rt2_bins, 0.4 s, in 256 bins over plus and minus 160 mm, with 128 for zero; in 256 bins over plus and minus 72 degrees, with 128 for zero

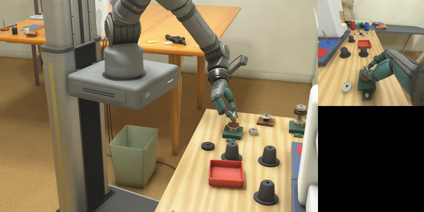R 482 -86 57, 63 -13 -76, -21 -98 0, 3, tips 12 27 104, 14 47 105, 6 37 55. Base. Camera 842 -1147 544, -45 80 -38, 87 49 0

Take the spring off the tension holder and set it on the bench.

0 128 128 149 128 128 128 255 128 128 128 128 128 128 128 128 126 128 128 128
